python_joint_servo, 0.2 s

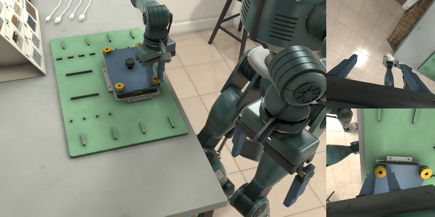R joints 44 52 -55 132 -113 104 160, 325 -199 76, 0 0 -100, 100 -4 0, 27. L joints 124 53 -110 83 -71 100 -152, 488 343 319, 0 0 -100, 0 -100 0, 110. Torso joints 384. Base. Camera 864 553 842, -44 -57 -70, -81 58 3
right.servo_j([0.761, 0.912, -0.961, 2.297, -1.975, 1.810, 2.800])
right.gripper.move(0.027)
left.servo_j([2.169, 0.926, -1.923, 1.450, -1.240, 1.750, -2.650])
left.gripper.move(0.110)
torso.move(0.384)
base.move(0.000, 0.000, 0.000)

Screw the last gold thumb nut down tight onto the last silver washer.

right.servo_j([0.754, 0.906, -0.957, 2.296, -1.980, 1.812, 2.854])
right.gripper.move(0.000)
left.servo_j([2.169, 0.925, -1.923, 1.449, -1.240, 1.750, -2.651])
